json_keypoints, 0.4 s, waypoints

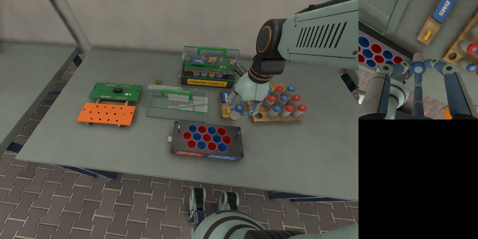R 369 37 992, 0 -1 -100, 8 -100 1, 26, tips 0 -21 146, 19 11 147, -18 10 146. Base. Camera 45 218 1416, 50 6 -86, 12 -99 0
{"arm": {"points": [368.1, 38.7, 1111.9, 366.8, 60.0, 991.6, 370.3, 14.2, 992.2], "thumb": [0.0, -20.6, 146.4], "index": [18.7, 10.6, 146.7], "middle": [-17.9, 10.2, 146.3]}, "base": [0.0, 0.0, 0.000]}

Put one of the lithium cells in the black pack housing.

{"arm": {"points": [247.5, 83.1, 1106.8, 247.1, 98.1, 986.7, 247.5, 67.3, 986.8], "thumb": [0.0, -6.4, 140.0], "index": [-1.2, -1.3, 135.8], "middle": [0.8, -0.6, 135.6]}, "base": [-0.1, 0.0, 0.000]}
